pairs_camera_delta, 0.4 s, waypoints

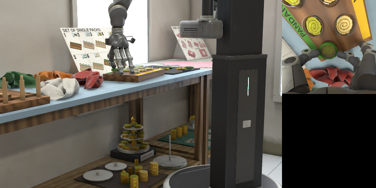R -120 -130 2018, -2 98 21, 51 19 -84, 49, tips 0 -39 161, 30 100 173, 0 33 160, -30 100 174. Base. Camera 277, -1 -99 -17

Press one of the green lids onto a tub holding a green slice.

position x=+0 y=+2 z=+0 rotation rx=-0.3 ry=+0.1 rz=-0.5 grip=+2 thumb thumb_x=+0 thumb_y=-2 thumb_z=+2 index index_x=+0 index_y=+0 index_z=+0 middle middle_x=+0 middle_y=+2 middle_z=+0 ring ring_x=+0 ring_y=+0 ring_z=+0 | base forward=+0 left=+0 turn_left=+0.0
